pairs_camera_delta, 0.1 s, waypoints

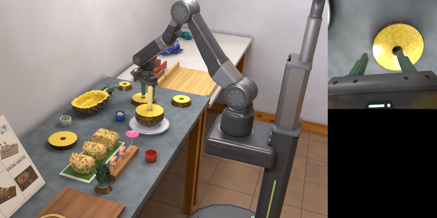R -85 -73 2058, -2 89 45, -63 -36 69, 67. Base. Camera 1807, 4 -88 -47

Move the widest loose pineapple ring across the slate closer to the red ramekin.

position x=-1 y=+0 z=-1 | base forward=+0 left=-1 turn_left=+0.0
